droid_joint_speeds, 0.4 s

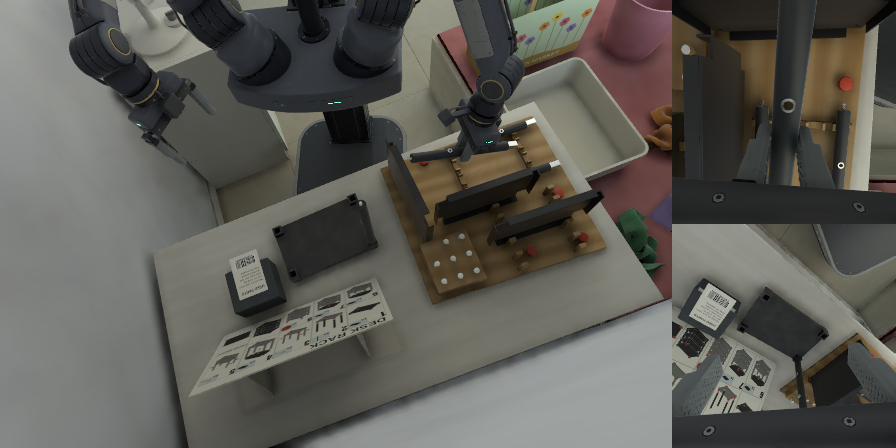R joints -21 5 -11 104 -6 67 -56, 403 -176 399, 10 24 -97, -92 40 0, 110. L joints -3 23 -47 117 25 38 47, 350 370 189, 13 -20 -97, -95 -30 -6, 21. Torso joints 581. Base. Camera 852 252 1092, -34 -17 -93, -5 98 -17

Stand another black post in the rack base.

[0.00, 0.00, 0.00, 0.00, 0.00, 0.00, 0.00, 0.00, -0.34, -0.31, 0.21, 0.06, 0.18, 0.27, 0.30, 1.00, 0.000, 0.000, 0.000, 0.000]
